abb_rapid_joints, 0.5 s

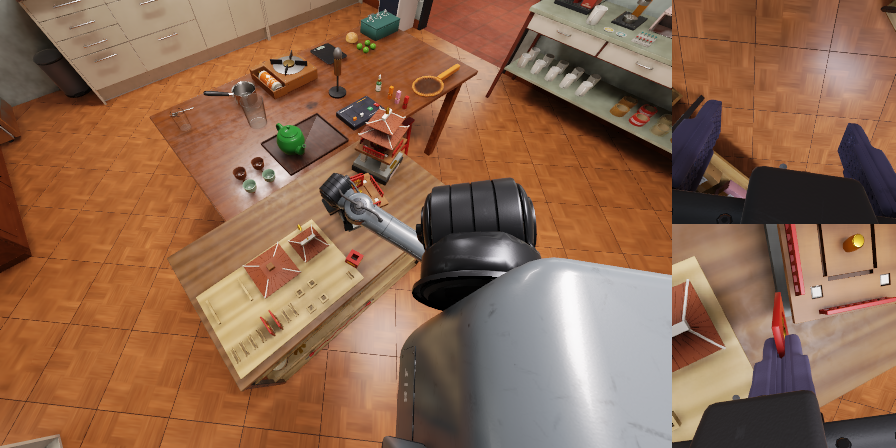R joints -25 10 32 117 8 -91 19, 242 -557 1023, -3 -37 -93, -78 -57 25, 4. L joints -1 -4 43 111 -7 -107 -36, 321 480 1028, 0 0 -100, 0 -100 0, 94. Torso joints 656. Base. Head -80 60. Camera 172 -65 1772, 9 -49 -87, -98 -18 0
T_ROB_R: MoveAbsJ [-24.9,9.7,31.6,116.5,8.2,-91.4,18.7], vmax, fine, tool0;
T_ROB_R: g_MoveTo 3.7;
T_ROB_L: MoveAbsJ [-1.0,-4.0,42.9,110.8,-7.4,-107.4,-36.0], vmax, fine, tool0;
T_ROB_L: g_MoveTo 94.0;
Set_torso [655.8];
Set_base [0.0,0.0,0.0];
Set_head [-79.6,60.1];

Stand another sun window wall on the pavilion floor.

T_ROB_R: MoveAbsJ [-17.0,18.2,45.6,104.3,4.4,-102.0,6.6], vmax, fine, tool0;
T_ROB_R: g_MoveTo 0.4;
T_ROB_L: MoveAbsJ [-1.0,-3.9,42.8,110.7,-7.4,-107.5,-35.9], vmax, fine, tool0;
Set_base [0.1,0.1,0.0];
Set_head [-79.5,60.1];
